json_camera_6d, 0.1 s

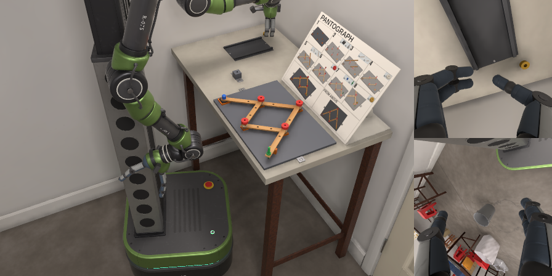R -221 161 1519, -48 73 49, 87 36 33, 126, tips 0 -75 146, 12 74 147, -12 74 147. L 265 -456 1916, 2 72 69, 4 -69 72, 30, tips 0 24 130, 12 -23 130, -12 -23 131. Base. Camera 1869, -4 -73 -69
{"right": {"position": [-0.221, 0.161, 1.519], "rotation": [-0.060, -0.587, 0.807, 0.874, 0.359, 0.326], "gripper": 0.126, "thumb": [0.000, -0.075, 0.146], "index": [0.012, 0.074, 0.147], "middle": [-0.012, 0.074, 0.147]}, "left": {"position": [0.265, -0.456, 1.916], "rotation": [-0.999, -0.014, 0.046, 0.043, -0.690, 0.722], "gripper": 0.030, "thumb": [0.000, 0.024, 0.130], "index": [0.012, -0.023, 0.130], "middle": [-0.012, -0.023, 0.131]}, "base": [0.000, 0.000, 0.000]}

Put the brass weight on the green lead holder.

{"right": {"position": [-0.220, 0.161, 1.519], "rotation": [-0.060, -0.587, 0.807, 0.874, 0.360, 0.327], "gripper": 0.126, "thumb": [0.000, -0.075, 0.146], "index": [0.012, 0.074, 0.147], "middle": [-0.012, 0.074, 0.147]}, "left": {"position": [0.273, -0.506, 1.972], "rotation": [-0.996, 0.080, -0.041, -0.085, -0.694, 0.715], "gripper": 0.030, "thumb": [0.000, 0.024, 0.130], "index": [0.012, -0.023, 0.130], "middle": [-0.012, -0.023, 0.131]}, "base": [0.000, 0.000, 0.000]}
